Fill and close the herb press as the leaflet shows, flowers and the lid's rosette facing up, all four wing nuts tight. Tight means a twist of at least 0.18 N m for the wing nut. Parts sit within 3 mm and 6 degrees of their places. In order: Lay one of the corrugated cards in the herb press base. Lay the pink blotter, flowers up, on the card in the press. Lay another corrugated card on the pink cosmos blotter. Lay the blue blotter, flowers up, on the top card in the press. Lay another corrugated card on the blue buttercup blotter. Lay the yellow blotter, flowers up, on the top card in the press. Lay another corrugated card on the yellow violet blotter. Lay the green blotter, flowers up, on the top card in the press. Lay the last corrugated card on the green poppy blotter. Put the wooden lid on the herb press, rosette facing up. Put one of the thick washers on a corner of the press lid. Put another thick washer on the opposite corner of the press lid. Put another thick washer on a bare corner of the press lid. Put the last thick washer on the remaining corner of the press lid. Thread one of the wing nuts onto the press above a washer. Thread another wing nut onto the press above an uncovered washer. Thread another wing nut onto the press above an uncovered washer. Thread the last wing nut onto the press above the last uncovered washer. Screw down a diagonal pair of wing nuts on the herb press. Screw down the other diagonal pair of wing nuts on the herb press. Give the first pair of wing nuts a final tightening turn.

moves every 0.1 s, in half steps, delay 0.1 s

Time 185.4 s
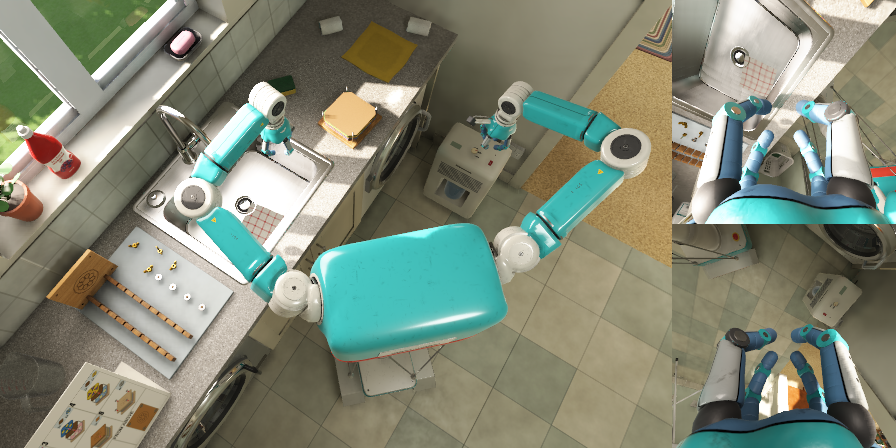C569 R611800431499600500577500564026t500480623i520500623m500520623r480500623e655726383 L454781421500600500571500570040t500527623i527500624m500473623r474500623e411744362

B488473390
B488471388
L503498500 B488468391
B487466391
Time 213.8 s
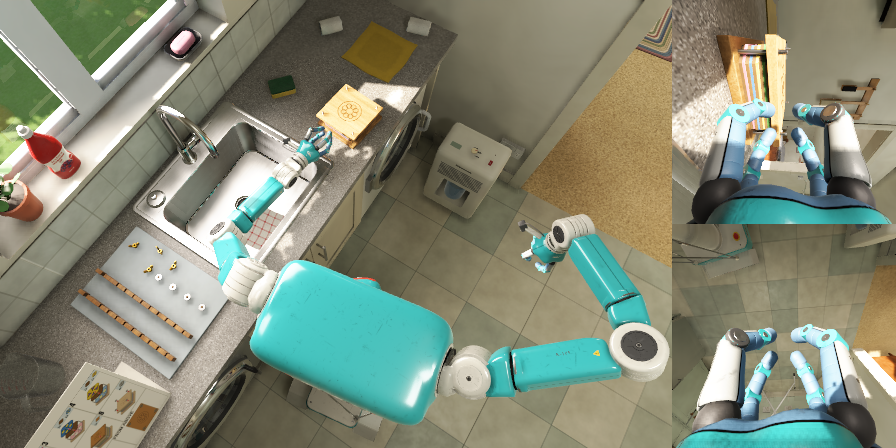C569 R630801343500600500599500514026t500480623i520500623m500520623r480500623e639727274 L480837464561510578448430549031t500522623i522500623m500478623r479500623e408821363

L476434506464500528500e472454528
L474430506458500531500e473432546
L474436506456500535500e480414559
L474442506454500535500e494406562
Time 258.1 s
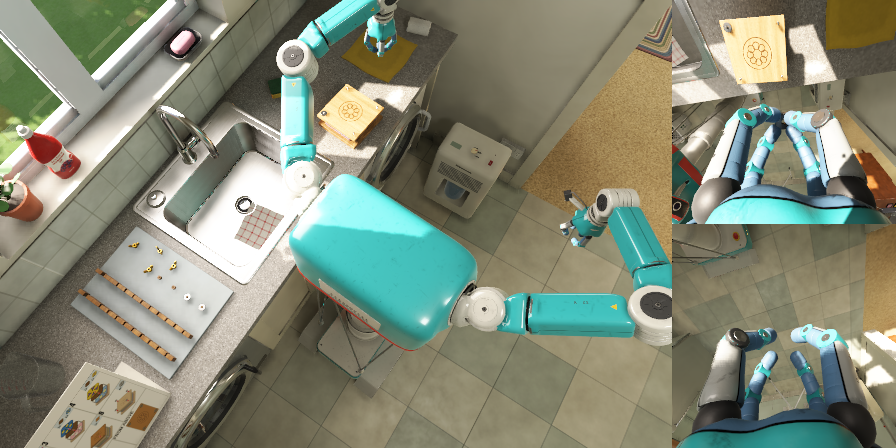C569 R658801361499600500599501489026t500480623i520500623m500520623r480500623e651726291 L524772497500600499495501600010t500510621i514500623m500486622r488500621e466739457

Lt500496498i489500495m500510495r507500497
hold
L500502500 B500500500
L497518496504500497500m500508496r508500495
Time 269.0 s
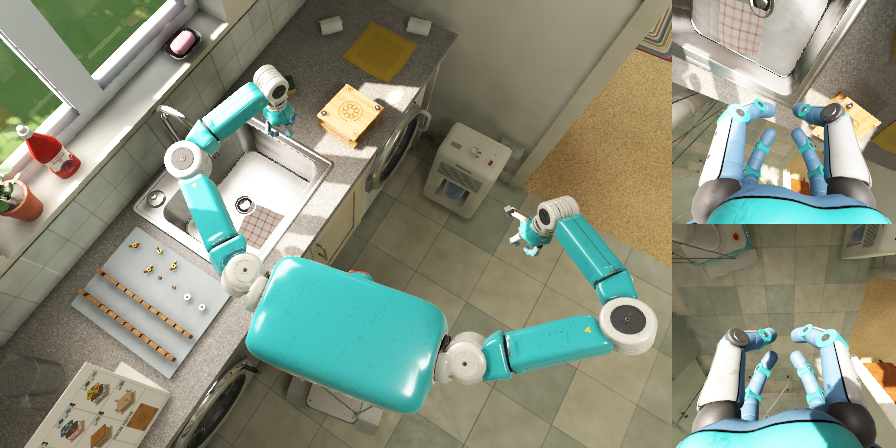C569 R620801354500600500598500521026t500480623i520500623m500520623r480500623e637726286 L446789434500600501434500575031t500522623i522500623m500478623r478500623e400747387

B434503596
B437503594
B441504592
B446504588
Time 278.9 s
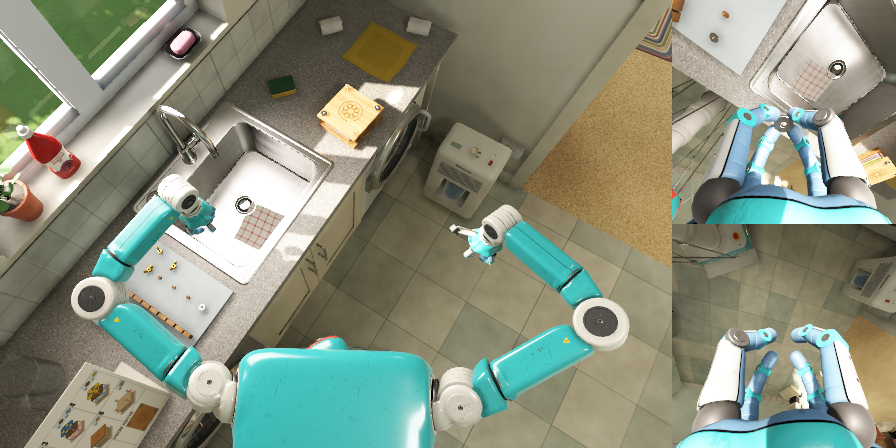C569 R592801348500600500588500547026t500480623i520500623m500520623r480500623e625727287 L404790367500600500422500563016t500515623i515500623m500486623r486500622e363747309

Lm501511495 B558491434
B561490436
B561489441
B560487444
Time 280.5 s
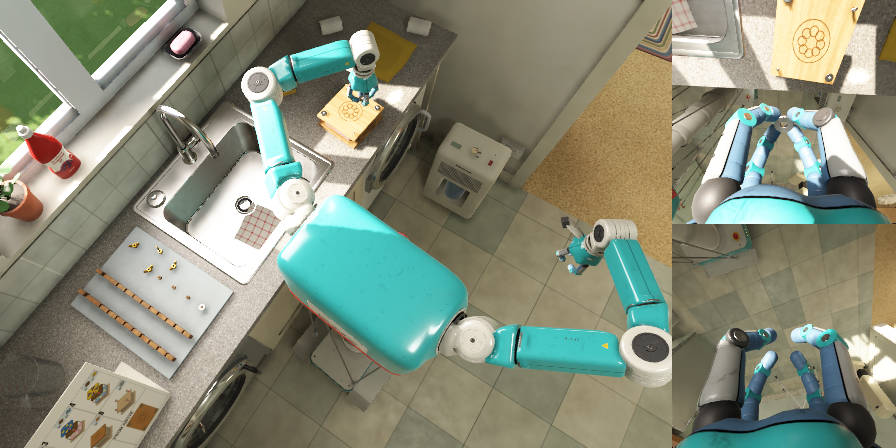C569 R652801343500600500599500487026t500480623i520500623m500520623r480500623e644727274 L509790466500600500472500596016t500514623i515500623m500485623r486500622e441747442

hold
hold
hold
hold
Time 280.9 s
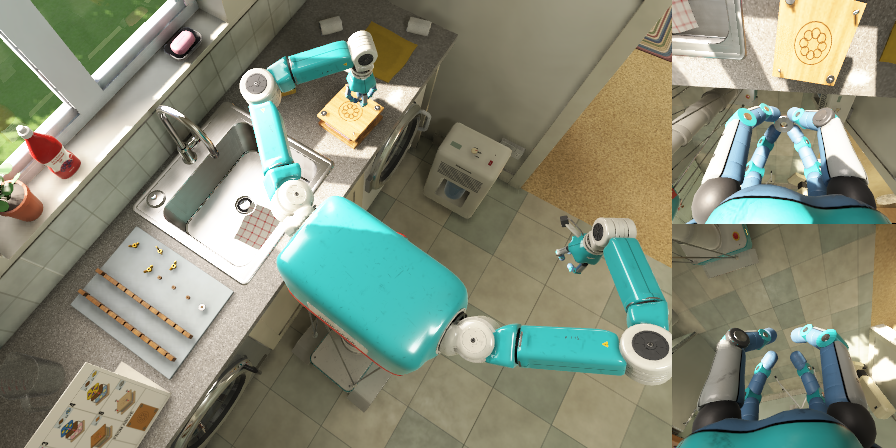C569 R652801343499600500599500487026t500480623i520500623m500520623r480500623e643727273 L509791466500600500472500596016t500515623i515500623m500485623r486500622e442747442

hold
hold
L496520499t500489494i485500492m501515492r512500494 B500500500
L494544499t500484491i478500487m501521487r519500489
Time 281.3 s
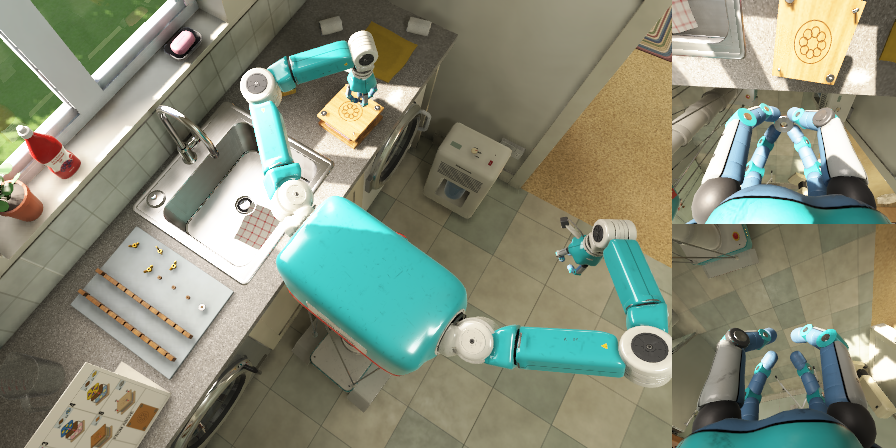C569 R652801342500600500599500487026t500480623i520500623m500520623r480500623e643727273 L510790466500600500473500596016t500515623i515500623m500485623r486500622e442747442

L489564496t500483490i477500486m501523486r520500488
R498496498 L485576497m501523486r520500488
R499498504 L485586499500498500500m501522486
L485588499
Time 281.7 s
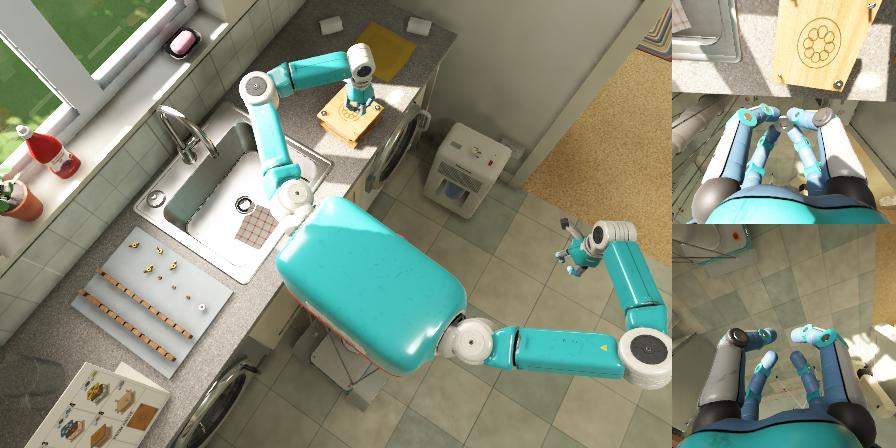C569 R652801341500600500599500486026t500480623i520500623m500520623r480500623e643727272 L508804466500600500473500596015t500514623i514500623m500486623r486500622e440752442

L485584497
L487580495
L489568496
L494552499
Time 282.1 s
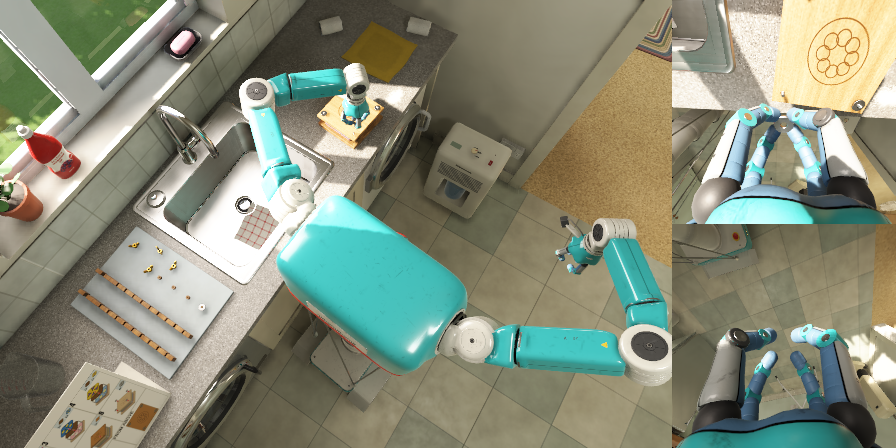C569 R652801342500600500599500487026t500480623i520500623m500520623r480500623e643727273 L505823466500600500472500596015t500514623i514500623m500486623r486500622e437759442

R499498496 L496528501
L498508498
L500496498
R499496496
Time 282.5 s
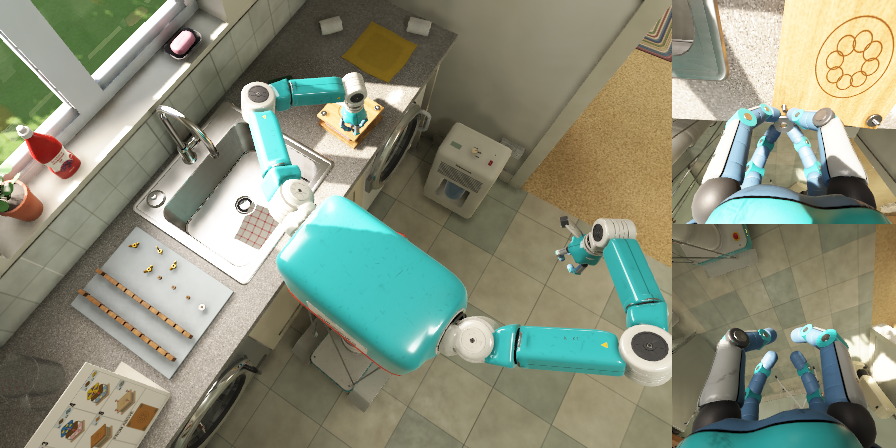C569 R652801342500600500599500487026t500480623i520500623m500520623r480500623e643727273 L504831466500600500472500596015t500514623i514500623m500486623r486500622e437762442

hold
L500498498
hold
hold
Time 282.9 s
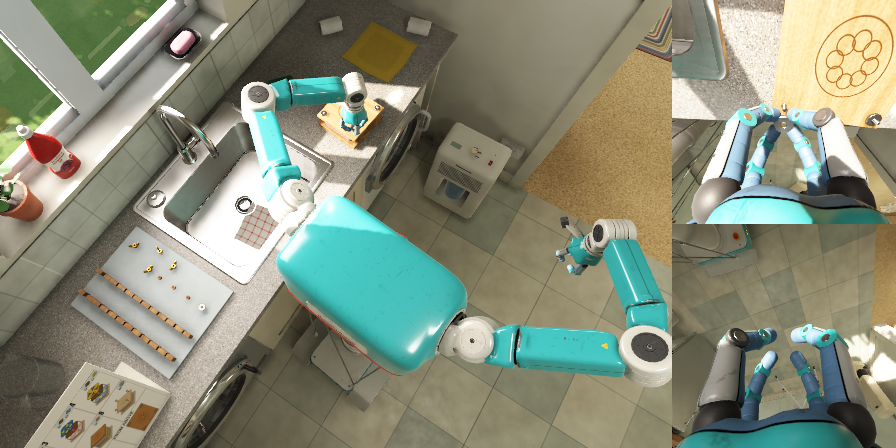C569 R652801342500600500599500487026t500480623i520500623m500520623r480500623e643727273 L504831466500600500472500596015t500514623i514500623m500486623r486500622e437762442

hold
L500500500
L500504500
L500508498
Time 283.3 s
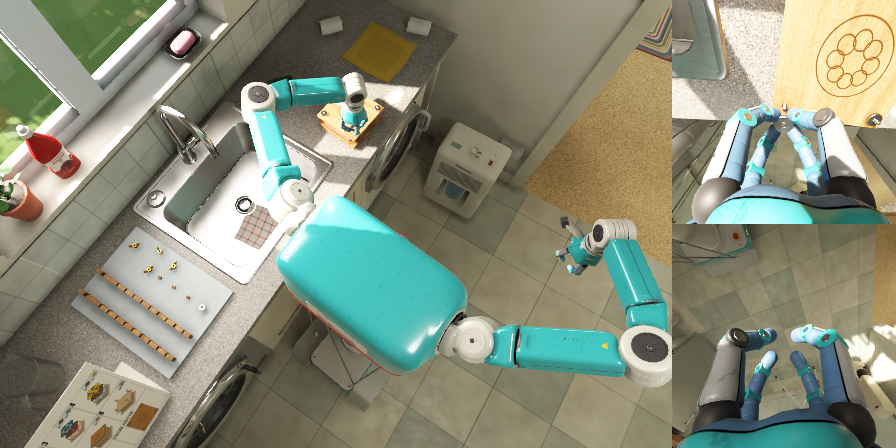C569 R652801342500600500599500487026t500480623i520500623m500520623r480500623e643727273 L504831466500600500472500596015t500514623i514500623m500486623r486500622e437762442

L500508498
L500508500
L500508500
L500508498
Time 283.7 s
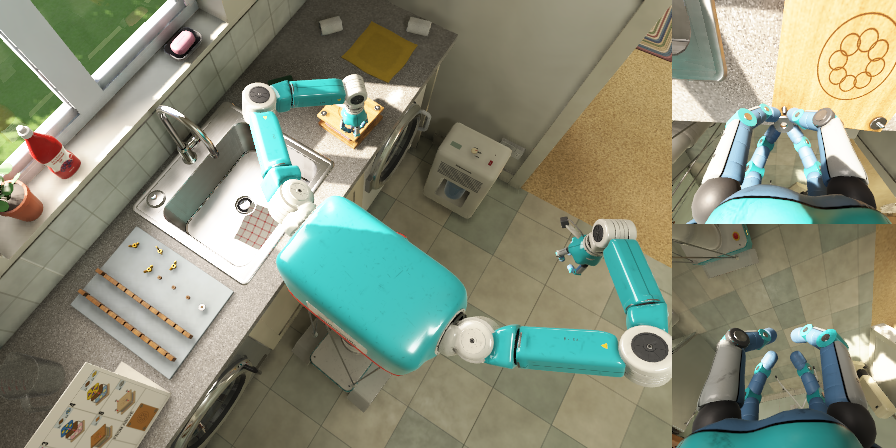C569 R652801342500600500599500487026t500480623i520500623m500520623r480500623e643727273 L504833466500600500472500596015t500514623i514500623m500486623r486500622e437764442

L498508498
L498508500
L498508500
L500508500
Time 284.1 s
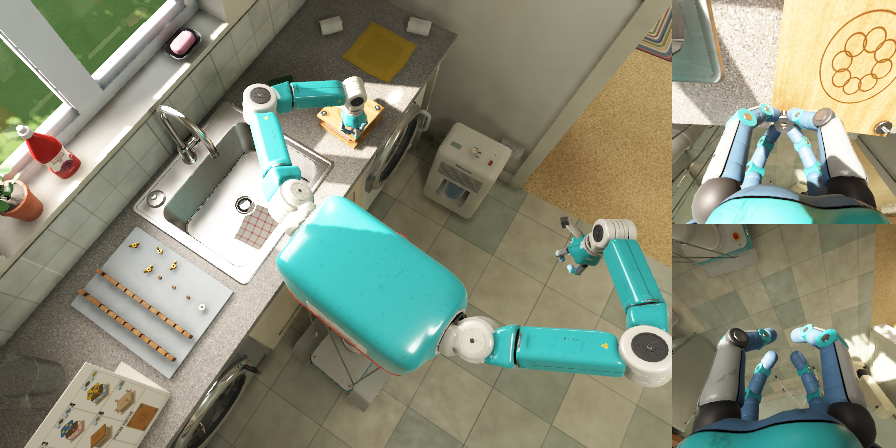C569 R652801342500600500599500487026t500480623i520500623m500520623r480500623e643727273 L504835466500600500472500596015t500514623i514500623m500486623r486500622e438765442

L500506498
L500502498
L500502498
L498502500
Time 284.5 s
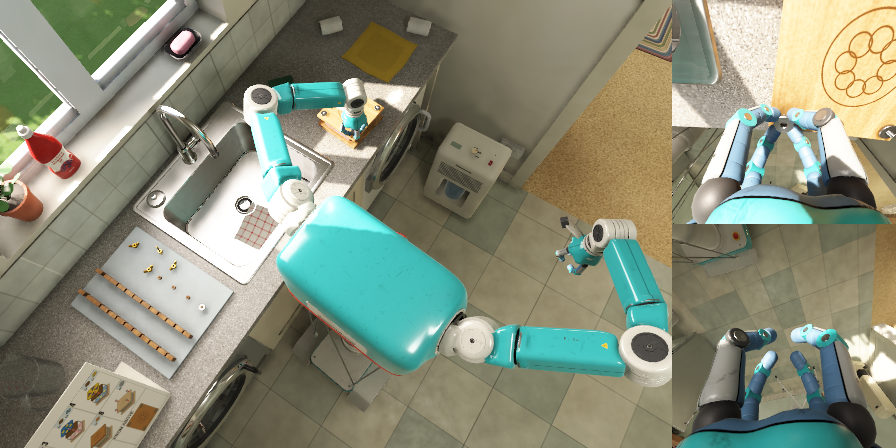C569 R652801342500600500599500487026t500480623i520500623m500520623r480500623e643727273 L504837466500600500472500596015t500514623i514500623m500486623r486500622e438766442

L498502498
L500502498
L500502498
L500502498
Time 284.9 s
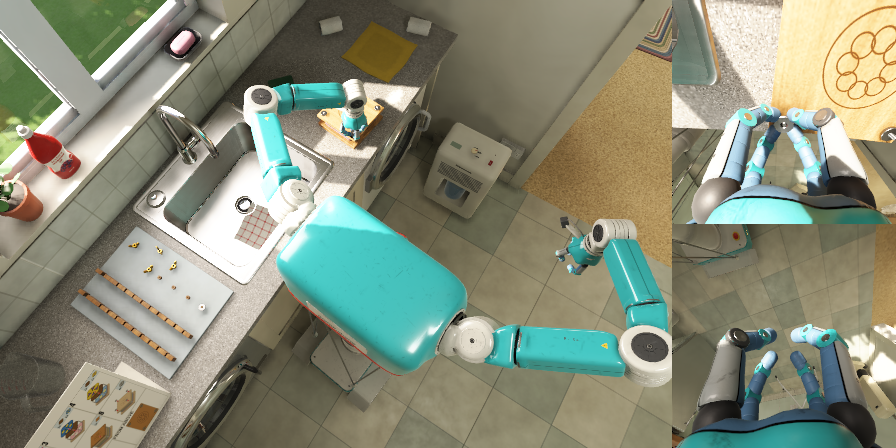C569 R652801342500600500599500487026t500480623i520500623m500520623r480500623e643727273 L504838466500600500472500596015t500514623i514500623m500486623r486500622e438766442

hold
L500498498t500483490i476500485m501524485r521500487
Lt500481489i473500482m501526483r524500485
Lm501526483
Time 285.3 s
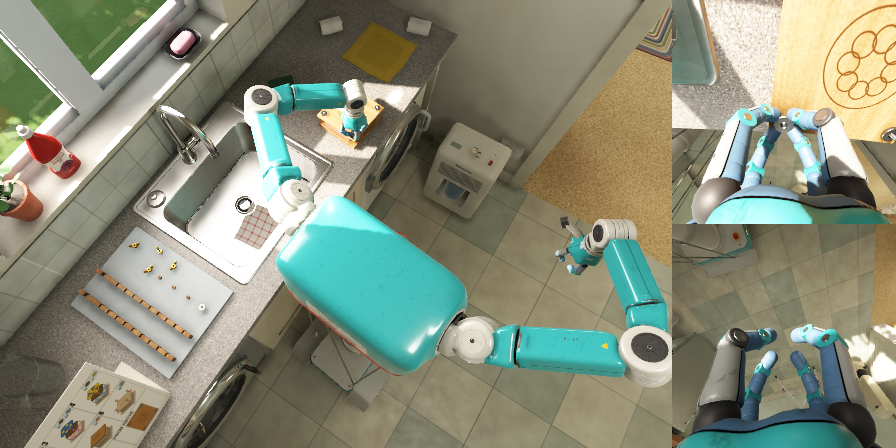C569 R652801342500600500599500487026t500480623i520500623m500520623r480500623e643727273 L504839466500600500472500596015t500514623i514500623m500486623r486500622e438766442

Lm501526483
Lm501526483
hold
Lt500482489i475500483m501525484r523500486
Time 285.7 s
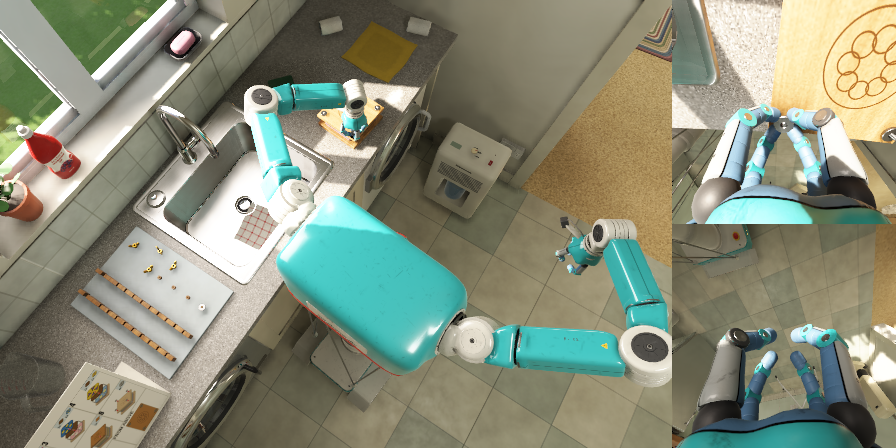C569 R652801342500600500599500487026t500480623i520500623m500520623r480500623e643727273 L504839466500600500472500596014t500514623i514500623m500486623r486500622e438766442

L498498498t500491495i487500493m500513493r512500494
L498496498t500501500i500500501m500500501r500500501
Lt500502500i502500500m500498500r499500500
L500494500t500502500i503500500m500497500r498500500
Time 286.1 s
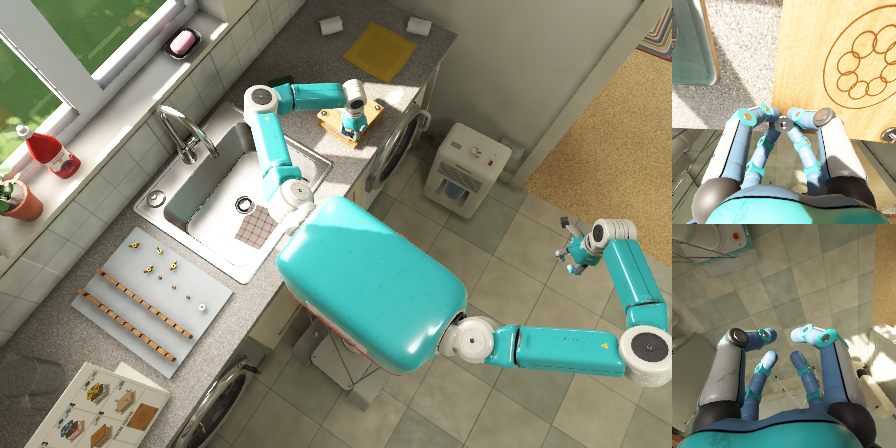C569 R652801342500600500599500487026t500480623i520500623m500520623r480500623e643727273 L504838466500600500472500596016t500515623i515500623m500486623r485500623e438766442

L500480500t500503500i503500499m500496499r497500499
L500458500t500506500i506500500m500494500r494500500
L506428499500498500500t500505500i505500500
L518400498500492500500
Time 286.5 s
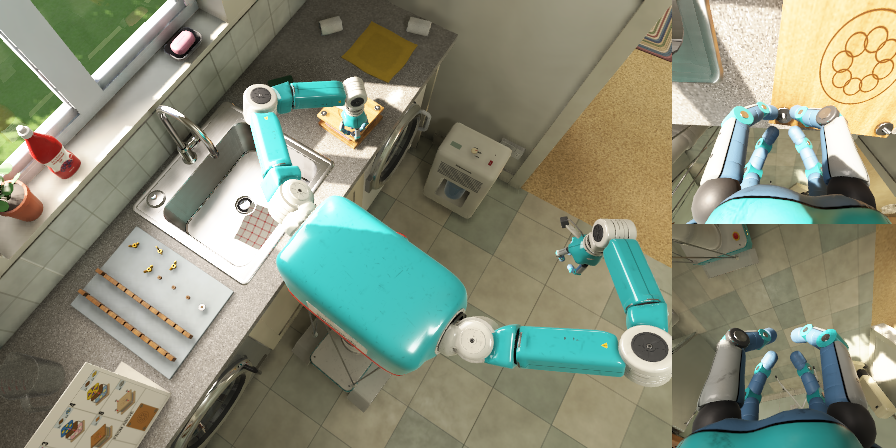C569 R652801342500600500599500487026t500480623i520500623m500520623r480500623e643727273 L504834466500600500472500596024t500519623i518500623m500482623r482500622e437764442

L532388497500488500500
L540384498500484500500
L538402496498484500500
L528428496498488500500
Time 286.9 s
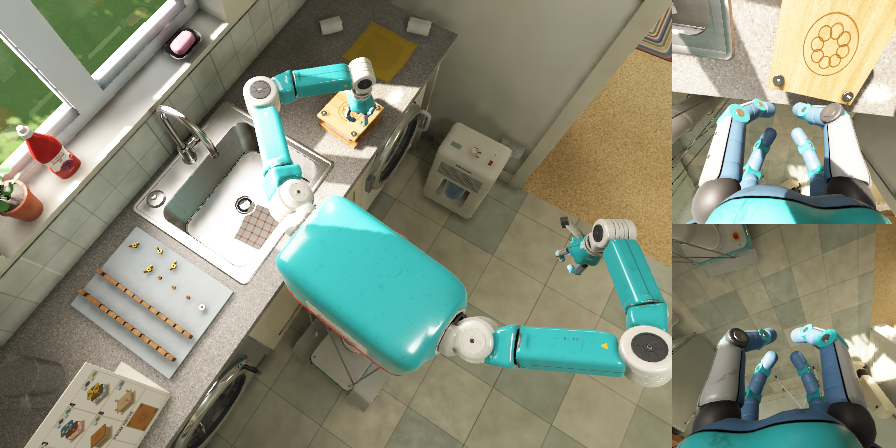C569 R652801342500600500599500487026t500480623i520500623m500520623r480500623e643727273 L511812466500600500464500593031t500522623i522500623m500478623r478500623e442756443

L516458499500492498500
L506482499
L500494500500500500500
hold
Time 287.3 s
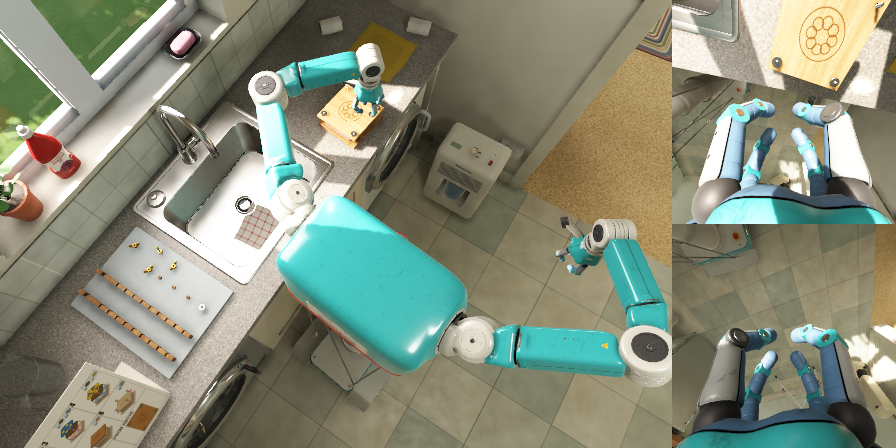C569 R652801342500600500599500487026t500480623i520500623m500520623r480500623e643727273 L515802466500600500458500591031t500522623i522500623m500478623r478500623e446753444

hold
B498500503
B494500509
B488500519
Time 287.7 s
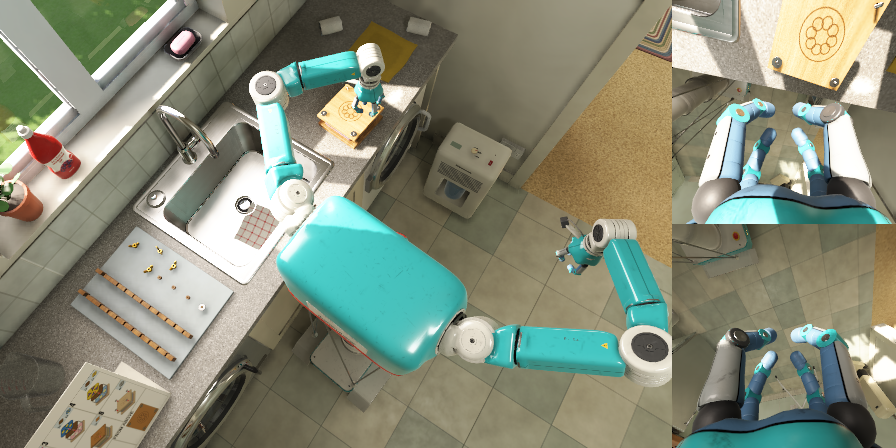C569 R652801342499600500599500487026t500480623i520500623m500520623r480500623e643727272 L515802466500600500458500591031t500522623i522500623m500478623r478500623e446753444

B482500529
R495494497 L493496493 B476501538
B471502547
R498498500 B466502558
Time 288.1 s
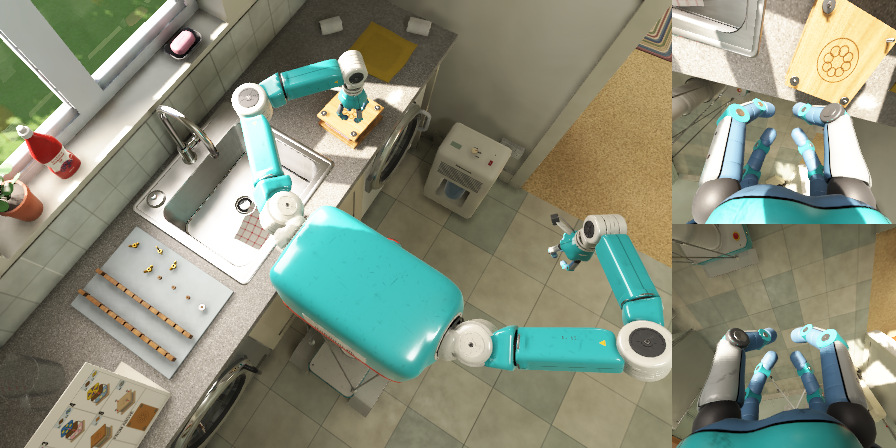C569 R646801345500600500600500494026t500480623i520500623m500520623r480500623e642727275 L501802459500600500452500588031t500522623i522500623m500478623r478500623e433753432

L498496500 B462502570
B458503581
R498496498 L496496498 B455503589
L498498498500498500500 B452504600
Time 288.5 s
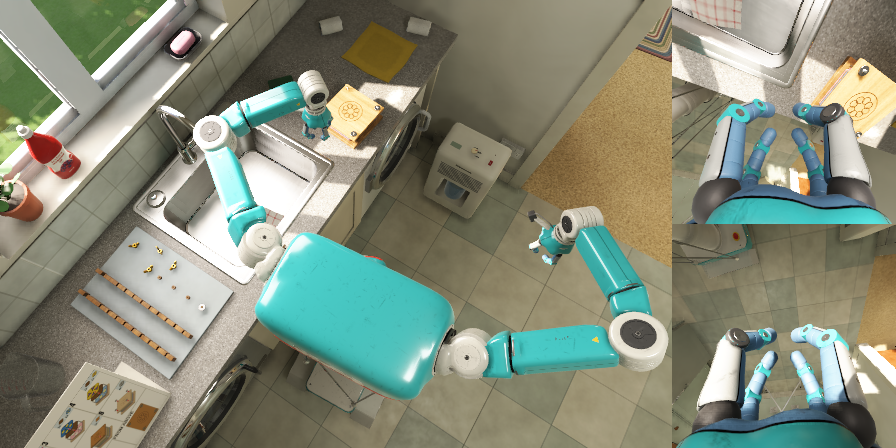C569 R633801349500600500600500508026t500480623i520500623m500520623r480500623e640727280 L473802441500600500440500580031t500522623i522500623m500478623r478500623e410753405

L498498498 B450504606
R500498500 B449505608
R500500500500498500500 B449506610
L500496498 B450508608
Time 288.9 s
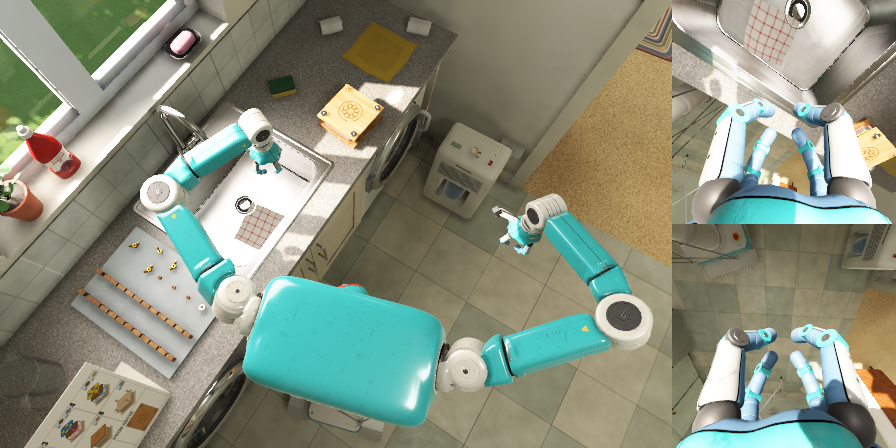C569 R613801356500600500595500530026t500480623i520500623m500520623r480500623e635727290 L436802410500600500423501564031t500522623i522500623m500478623r478500623e383753361

B452509607
B454510605
R502498501 B457511602
B461513595
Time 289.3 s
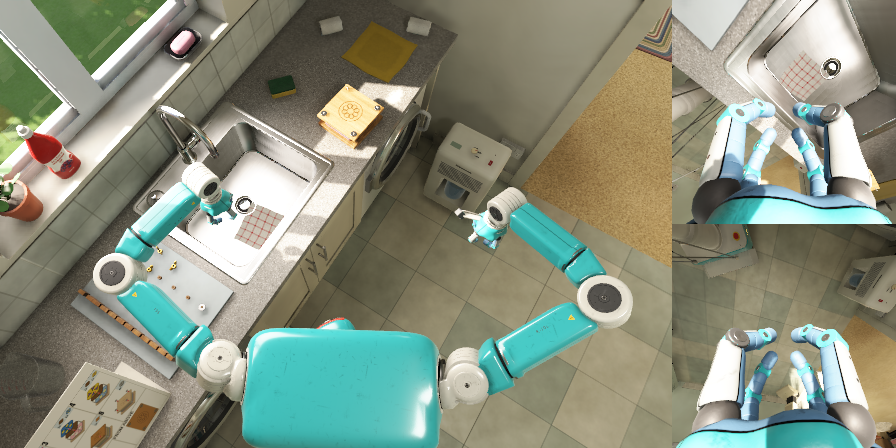C569 R591801359500600500586500552026t500480623i520500623m500520623r480500623e628727300 L407802371500600500411500545031t500522623i522500623m500478623r478500623e366753311

B464514590
B467514585
R501498498 L502498501 B473516575
B477517566
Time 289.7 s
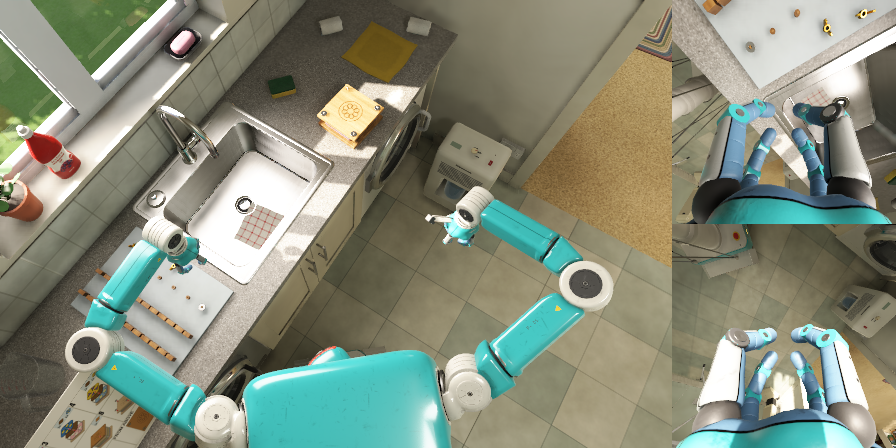C569 R574801359500600500575500566026t500480623i520500623m500520623r480500623e620727307 L390802337500600500404500528031t500522623i522500623m500478623r478500623e361753271

R502500501 B483518558
R502498501 B488519549
R502498501500502500500 B494520537
L502498504500502500500
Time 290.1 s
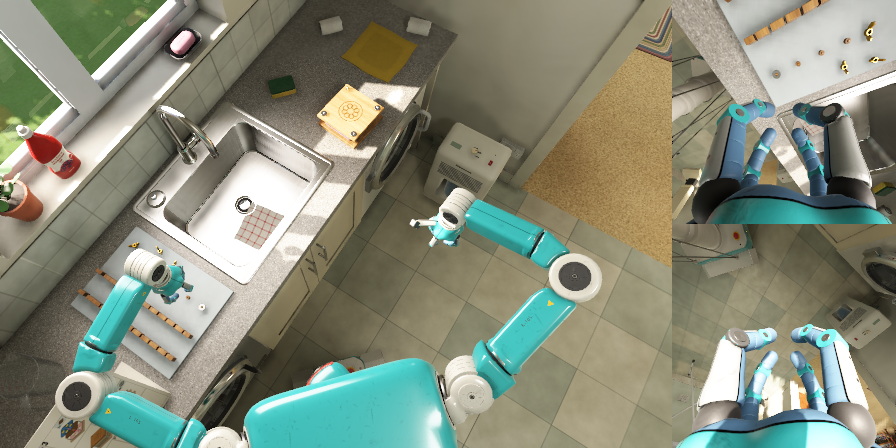C569 R564801359500600500568500573026t500480623i520500623m500520623r480500623e615727312 L384802319500600500402500518031t500522623i522500623m500478623r478500623e361753251

hold
R504498499
hold
L503496494
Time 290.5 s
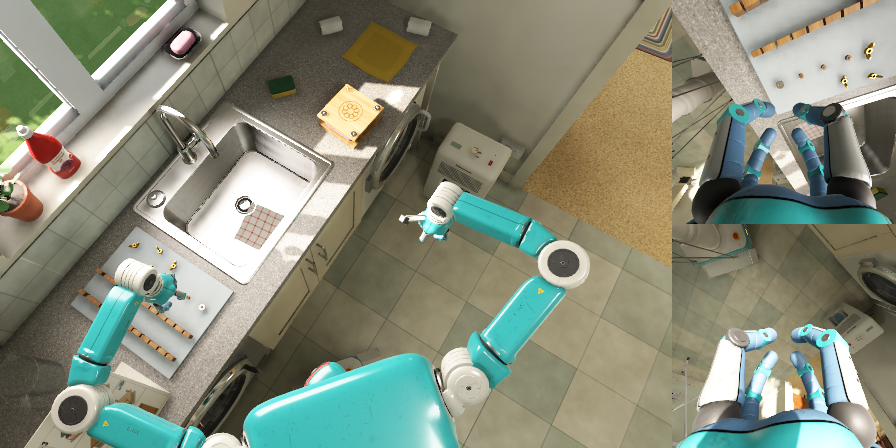C569 R559801362500600499565500576026t500480623i520500623m500520623r480500623e612727317 L380802315501600500401501515031t500522623i522500623m500478623r478500623e361753245

hold
hold
hold
hold
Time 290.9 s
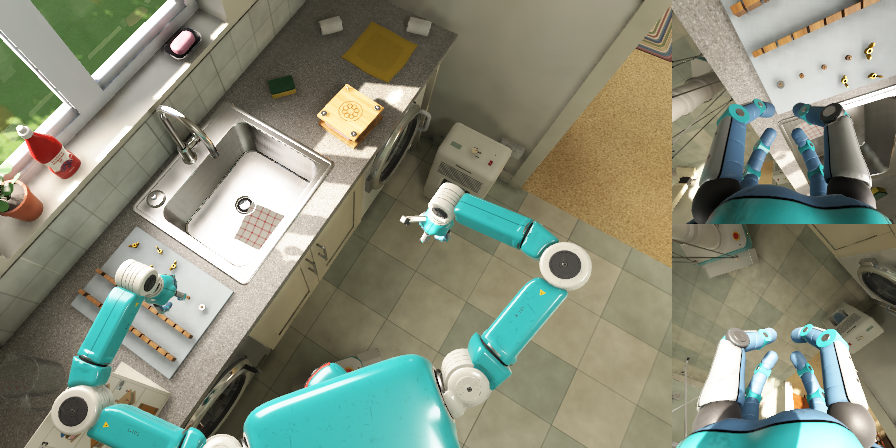C569 R559801362500600499565500576026t500480623i520500623m500520623r480500623e612727316 L380802315500600500401500515031t500522623i522500623m500478623r478500623e361753245

L504518499 B500500500
L507544501
L510576504
L517600503
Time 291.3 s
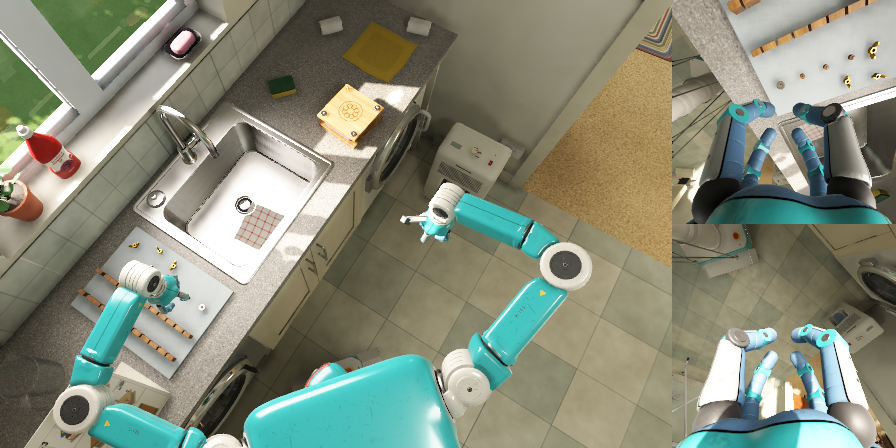C569 R559801362500600500565500576026t500480623i520500623m500520623r480500623e612727317 L381807315500600500401500515031t500522623i522500623m500478623r478500623e361755245

L518612501
L517608503501498501500
L511582503
L508556500
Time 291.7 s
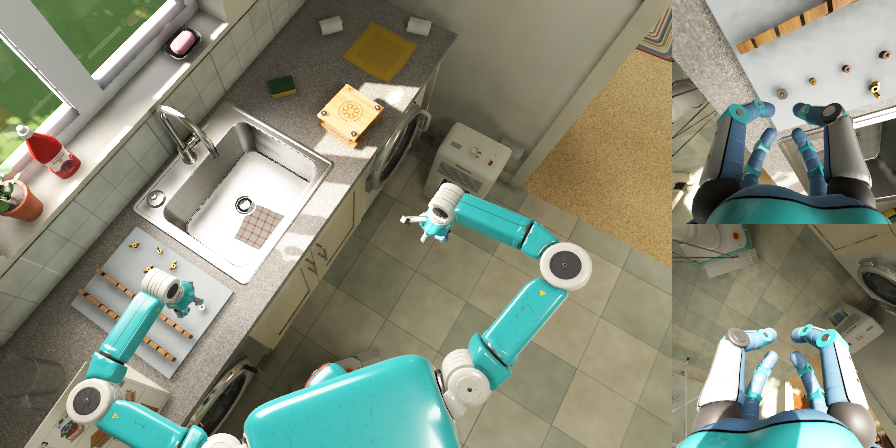C569 R559801362500600500565500576026t500480623i520500623m500520623r480500623e612727316 L385830316500600500401500514031t500522623i522500623m500478623r478500623e361766248

L504526499500500500500
L501506499
hold
hold
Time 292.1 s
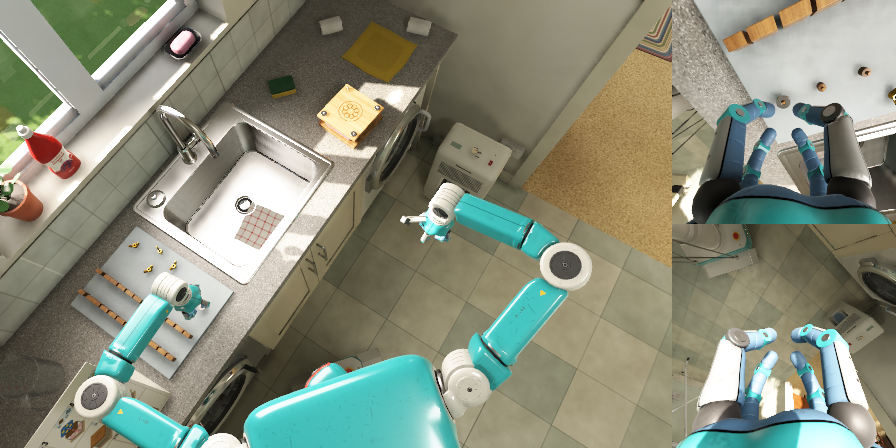C569 R559801362500600500565500576026t500480623i520500623m500520623r480500623e612727316 L386838316500600500401500514031t500522623i522500623m500478623r478500623e362770249

hold
hold
hold
L501512499
L504530499
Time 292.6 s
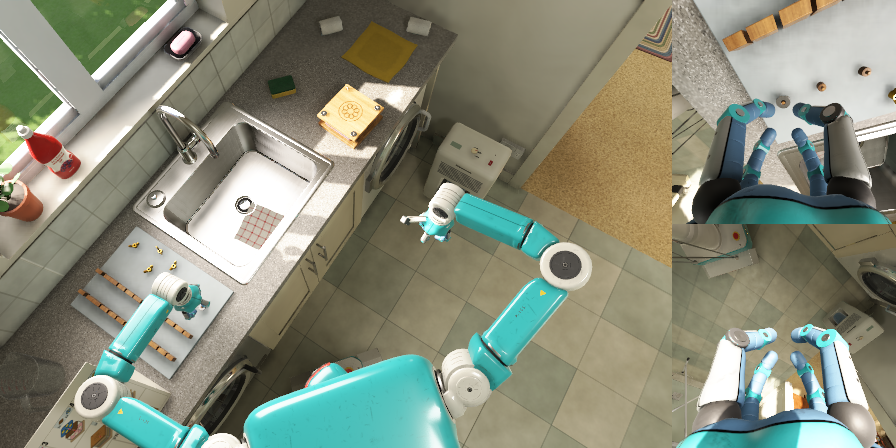C569 R559801362500600500565500576026t500480623i520500623m500520623r480500623e612727316 L386838316500600500401500514031t500522623i522500623m500478623r478500623e362770249

L504544499
L501548499
L501542499
L501532499
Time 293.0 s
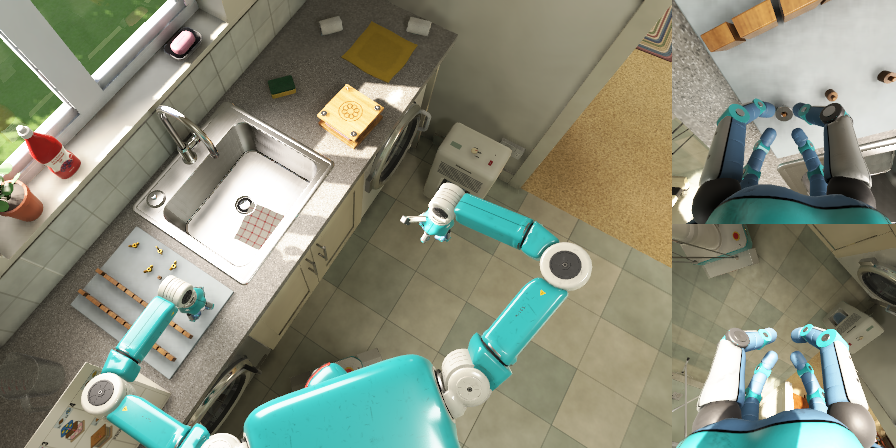C569 R559801362500600500565500576026t500480623i520500623m500520623r480500623e612727316 L386848316500600500401500514031t500522623i522500623m500478623r478500623e363775250

L499516499
L499504499
hold
hold
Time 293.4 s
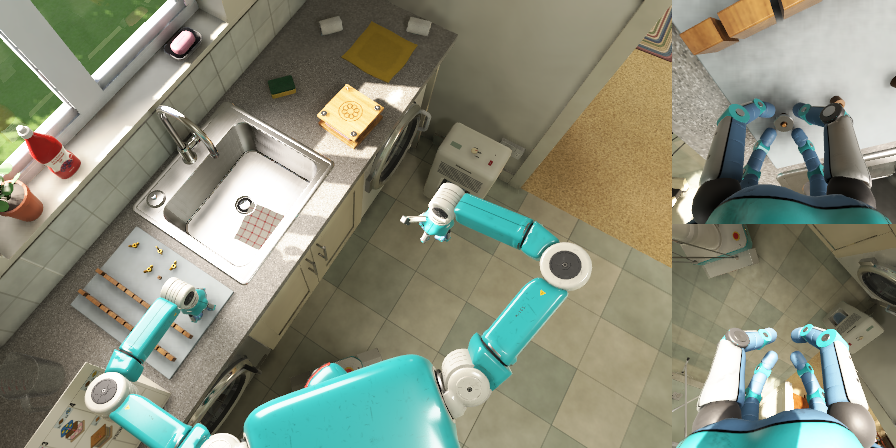C569 R559801362500600500565500576026t500480623i520500623m500520623r480500623e612727316 L386852316500600500401500514031t500522623i522500623m500478623r478500623e364777250

Lt500495500i496500500m500505500r504500500
L501496499i495500500r505500500
Lt500494500i495500500m500506500
Lt500494500i495500500m500506500r505500500
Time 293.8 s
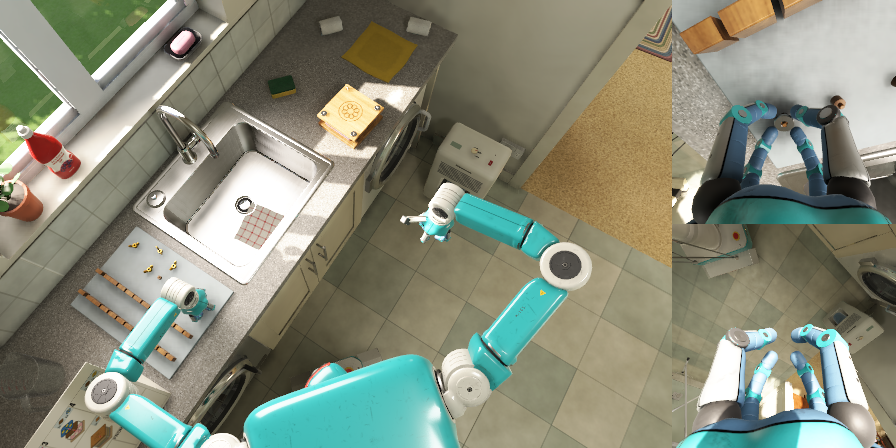C569 R559801362500600500565500576026t500480623i520500623m500520623r480500623e612727316 L386852316500600500401500514023t500518623i519500623m500481623r481500623e364777250

Lt500495500i495500500m500506500r505500500
Lt500499500i495500500m500506500r505500500
Li499500500m500501499r505500500
Lt500494497i493500497m500508496r506500497
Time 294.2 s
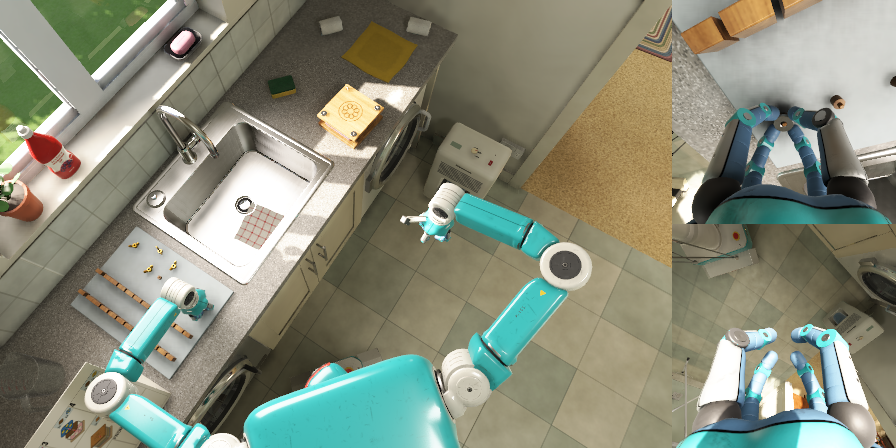C569 R559801362500600500565500576026t500480623i520500623m500520623r480500623e612727316 L386851316500600500401500514018t500516624i516500624m500485625r485500624e364777250

Lt500489494i487500493m500514492r511500493
Lt500486493i482500490m500519490r516500490
hold
hold
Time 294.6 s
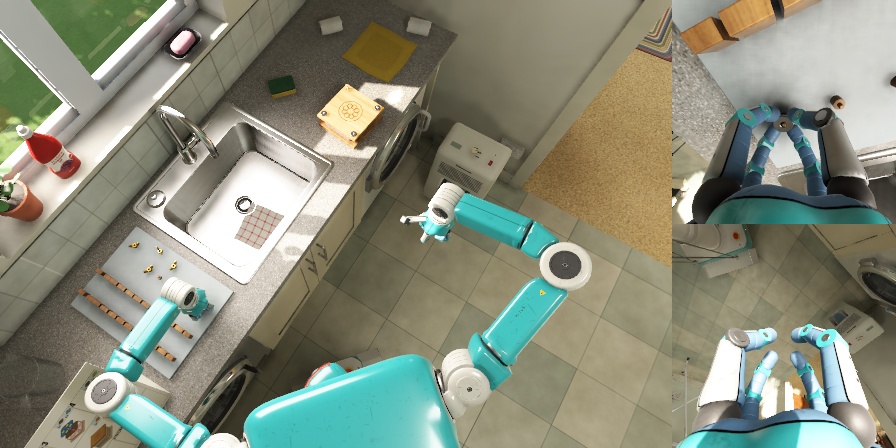C569 R559801362500600500565500576026t500480623i520500623m500520623r480500623e612727316 L386851316500600500401500514015t500514623i515500623m500486623r486500622e364777250

L501476499r515500492
L501452499
L497420497500498500500
L490400496500494500500
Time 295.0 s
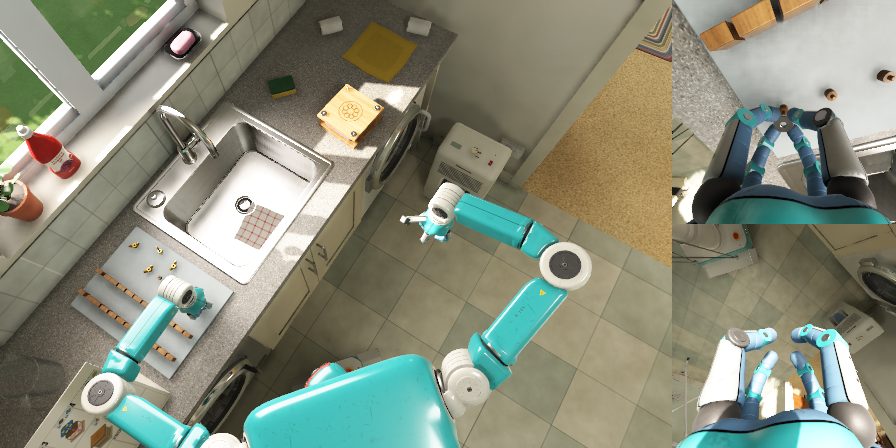C569 R559801362500600499565500576026t500480623i520500623m500520623r480500623e612727316 L386845316500600500401500514015t500514623i515500623m500486623r486500623e363775250

L473386499500488500500
L459386499500480500500e490440484
L445388498500474500500
L439390498500472500500
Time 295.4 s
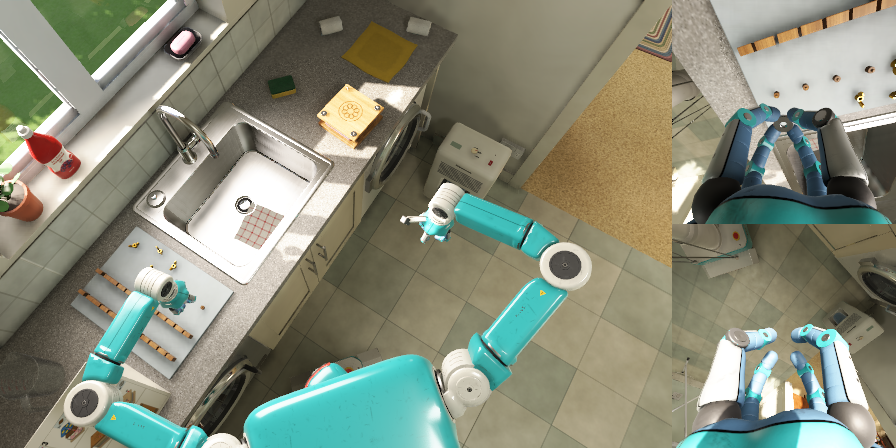C569 R559801362500600499565500576026t500480623i520500623m500520623r480500623e612727316 L379821316500600500400500502015t500514623i515500623m500486623r486500623e361763246

L441398497500472500500
L445404498500474500500
L458426497500480500500
L472448497500486500500
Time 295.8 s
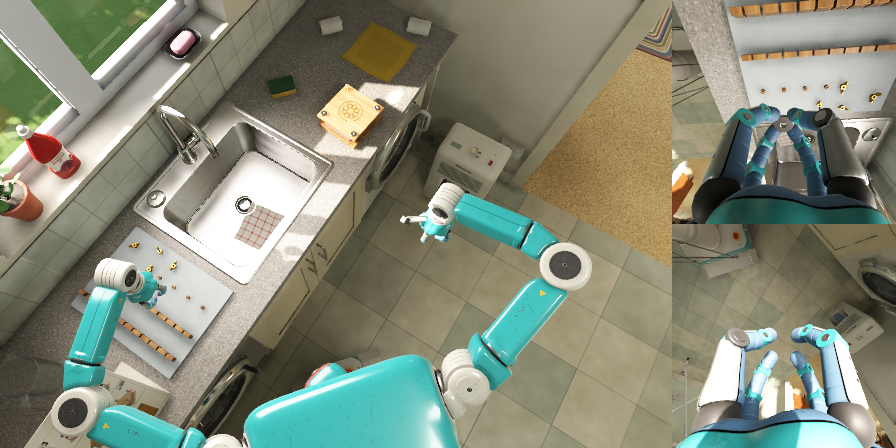C569 R559801362500600500565500576026t500480623i520500623m500520623r480500623e612727316 L367800316500600500402500482015t500514623i515500623m500486623r486500623e360754244

L486474497500492500500
hold
L500498500
hold
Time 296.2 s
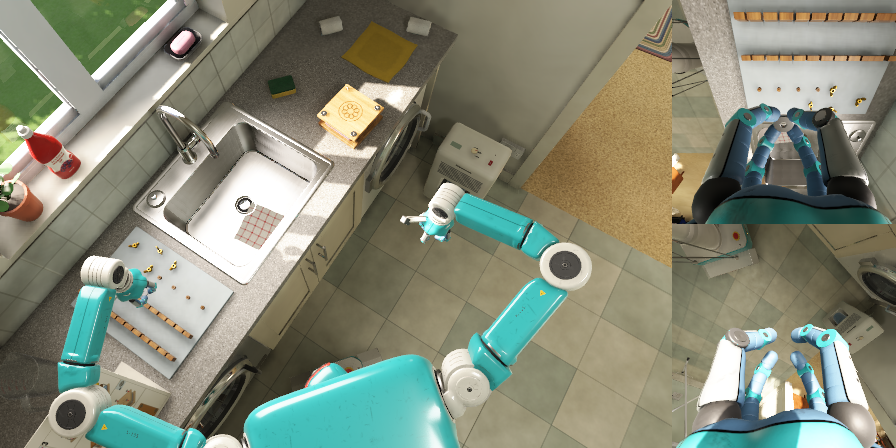C569 R559801362500600500565500576026t500480623i520500623m500520623r480500623e612727316 L364795316500600500403500477015t500514623i515500623m500486623r486500623e361751244

B500500499
B500500491
B500500476
R503498497 B501500458
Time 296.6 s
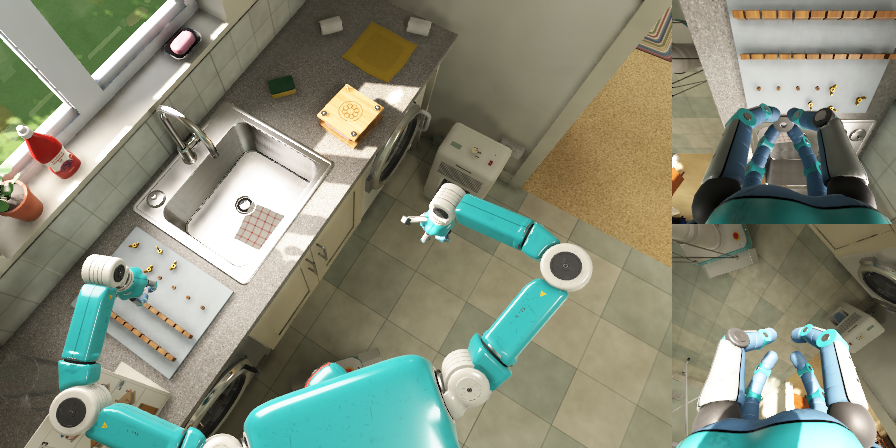C569 R561801361500600499566500575026t500480623i520500623m500520623r480500623e613727316 L365796318500600500402500479015t500514623i515500623m500486623r486500623e361751245

L504496498 B501499444
R503498500 L503498503 B501497436
B501495432
R501498498 L500498500 B502493434
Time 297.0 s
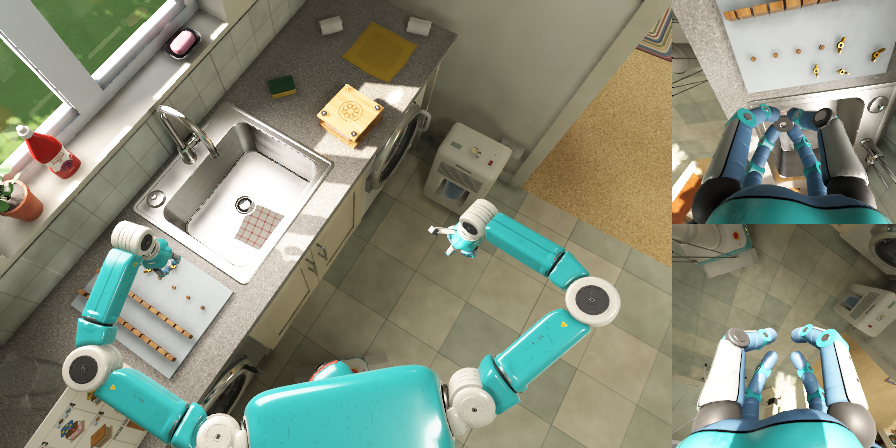C569 R580801349500600500578500563026t500480623i520500623m500520623r480500623e622727298 L380795340500600500400500495015t500514623i515500623m500486623r486500623e363751266

B502491442
B501489454
B501487469
R497496501 L497498496 B500486486
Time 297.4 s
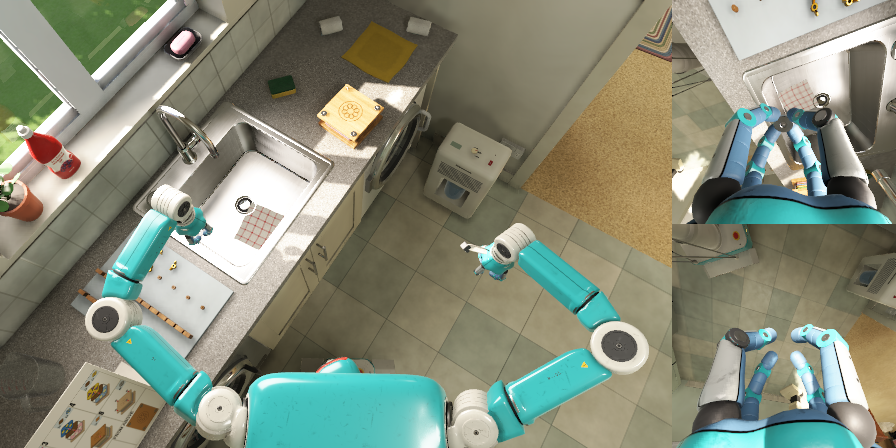C569 R597801336500600500587500549026t500480623i520500623m500520623r480500623e631727276 L398795360500600500401500512015t500514623i515500623m500486623r486500623e369751291

R496496500 L495498496 B502485497
B508484494
B517484491
R504502506 B527484492
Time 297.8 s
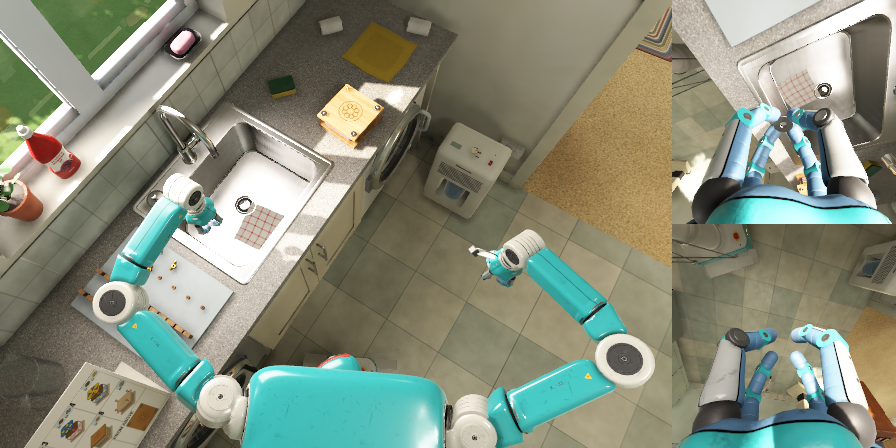C569 R602800332500600500590500544026t500480623i520500623m500520623r480500623e632727271 L404795368500600501402500518015t500514623i515500623m500486623r486500623e372751301

B535484489
B543484483
B550484478
R504500501 L505498504 B556483474
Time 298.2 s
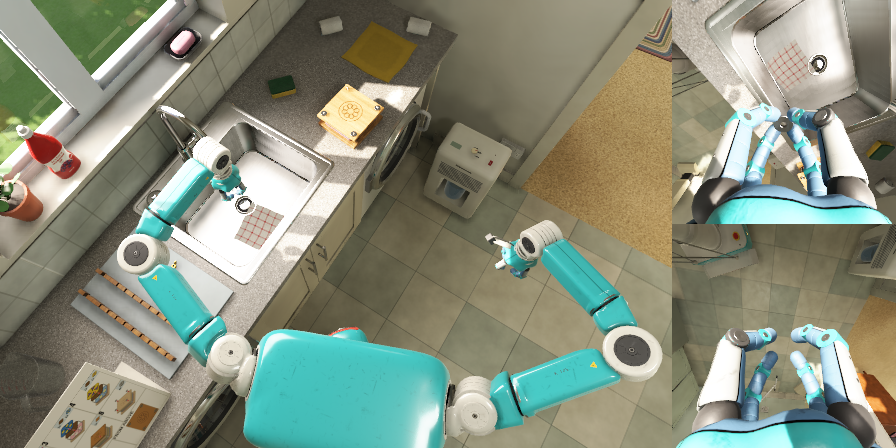C569 R612800340500600500594500535026t500480623i520500623m500520623r480500623e637727274 L419795395500600501404500528015t500514623i515500623m500486623r486500623e381751329

L507498504 B561483468
B564483466
R500498498 B567482465
Lt500488494i483501490m501518490r514501492 B568481465
